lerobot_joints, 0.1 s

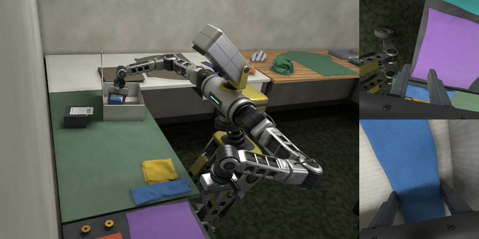R joints 82 79 -96 72 -84 67 -89, 437 -557 24, 16 2 -99, 98 -15 15, 71. L joints 136 94 -123 109 -78 101 -72, 330 423 164, 0 -17 -99, 100 -1 0, 31. Torso joints 357. Base. Camera 791 1038 895, -38 -78 -50, -92 38 11
{"right_j1.pos": 82.3, "right_j2.pos": 78.6, "right_j3.pos": -96.5, "right_j4.pos": 72.2, "right_j5.pos": -84.5, "right_j6.pos": 67.2, "right_j7.pos": -88.9, "right_grip.pos": 64, "left_j1.pos": 136.5, "left_j2.pos": 93.7, "left_j3.pos": -123.0, "left_j4.pos": 109.4, "left_j5.pos": -78.4, "left_j6.pos": 100.6, "left_j7.pos": -71.5, "left_grip.pos": 28, "t1.pos": 357.2, "forward.pos": 0.0, "left.pos": 0.0, "turn_left.pos": 0.0}

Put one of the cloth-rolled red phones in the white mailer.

{"right_j1.pos": 82.3, "right_j2.pos": 78.9, "right_j3.pos": -96.4, "right_j4.pos": 72.5, "right_j5.pos": -84.5, "right_j6.pos": 67.0, "right_j7.pos": -88.8, "right_grip.pos": 59, "left_j1.pos": 136.5, "left_j2.pos": 93.7, "left_j3.pos": -123.0, "left_j4.pos": 109.4, "left_j5.pos": -78.4, "left_j6.pos": 100.6, "left_j7.pos": -71.5, "left_grip.pos": 28, "t1.pos": 357.2, "forward.pos": 0.0, "left.pos": 0.0, "turn_left.pos": 0.0}
